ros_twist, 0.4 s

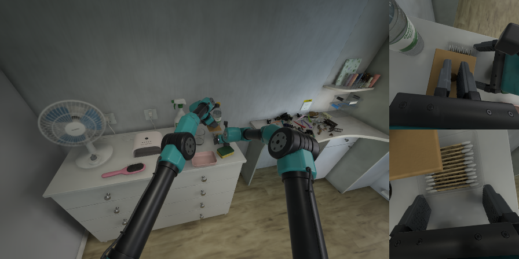R 850 -48 22, 57 22 -79, 36 -93 -1, 87. L 903 9 117, 28 -61 -75, -91 -42 0, 13. Camera 56 14 715, 78 12 -61, 16 -99 0

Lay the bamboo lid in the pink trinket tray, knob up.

right_twist: {linear: {x: 0.000, y: 0.000, z: 0.000}, angular: {x: 0.00, y: 0.00, z: 0.00}}
right_gripper: {position: 0.082}
left_twist: {linear: {x: 0.002, y: 0.009, z: 0.007}, angular: {x: 0.00, y: 0.00, z: 0.00}}
left_gripper: {position: 0.000}
